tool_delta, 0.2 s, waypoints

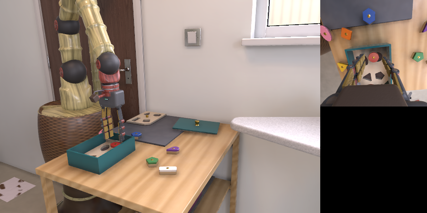R -191 361 914, 0 100 1, 83 0 -56, 58. Camera 436, -1 27 96, 100 3 0

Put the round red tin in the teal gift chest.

R500500520500499501475
